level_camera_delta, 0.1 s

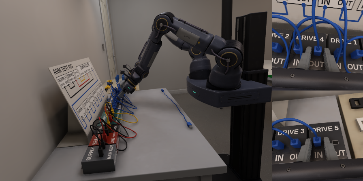R -154 305 1353, -74 67 -1, -1 0 100, 27. L -147 305 1053, -74 67 -2, -3 0 100, 27. Base. Camera 371, -3 25 97, 99 10 0

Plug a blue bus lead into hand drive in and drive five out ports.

R500500501 L500500500 B500500500
